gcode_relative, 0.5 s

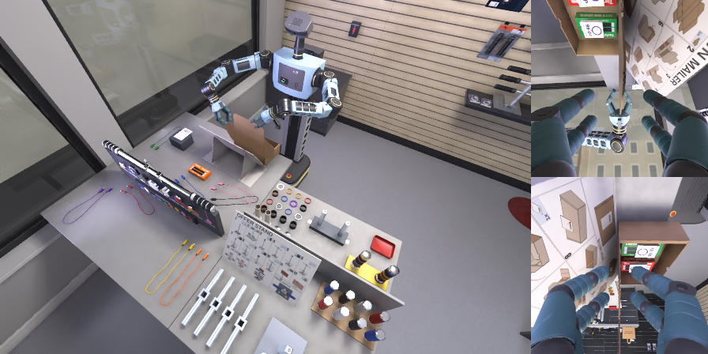R 563 -196 1011, 1 56 -83, -100 0 -1, 25, tips 19 -20 132, 19 22 131, -19 22 131, -19 -21 131. L 561 63 1134, 1 -71 -70, 100 -1 3, 56, tips 18 35 131, 19 -37 131, -19 -37 131, -19 37 131. Base. Camera 1385 678 1930, -51 -34 -79, -58 81 3

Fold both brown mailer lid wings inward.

T1 G91 G1 X0.9 Y17.2 Z-24.5 A0.0 B0.0 C0.0 S5.9
T1 M100 (thumb) 0.0 9.0 0.0
T1 M100 (index) 0.0 -6.8 0.0
T1 M100 (middle) 0.0 -6.9 0.0
T1 M100 (ring) 0.0 8.1 0.0
T2 G91 G1 X0.9 Y-15.8 Z-15.5 A0.3 B0.5 C0.0 S39.0
T2 M100 (thumb) 0.0 -7.4 0.1
T2 M100 (index) 0.0 6.5 0.1
T2 M100 (middle) 0.0 6.5 0.1
T2 M100 (ring) 0.0 -6.5 0.1
